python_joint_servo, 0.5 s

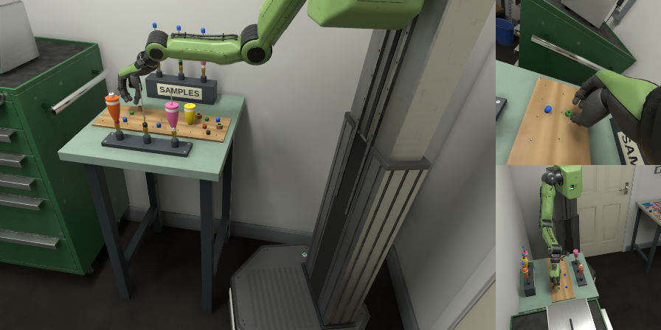R joints 17 20 74 -56 36, 579 -367 59, 6 2 -100, 82 -57 4, 17, tips 15 31 124, 23 62 125, 6 62 125, -10 41 66. Torso joints 852. Base. Camera 360 676 548, -14 -80 -59, -99 13 7
arm.servo_j([0.293, 0.350, 1.283, -0.979, 0.622])
arm.gripper.move(0.017)
arm.move_thumb(0.015, 0.031, 0.124)
arm.move_index(0.023, 0.062, 0.125)
arm.move_middle(0.006, 0.062, 0.125)
arm.move_ring(-0.010, 0.041, 0.066)
torso.move(0.852)
base.move(0.000, 0.000, 0.000)

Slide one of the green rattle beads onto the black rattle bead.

arm.servo_j([0.310, 0.348, 1.198, -0.911, 0.618])
arm.move_middle(0.006, 0.063, 0.126)
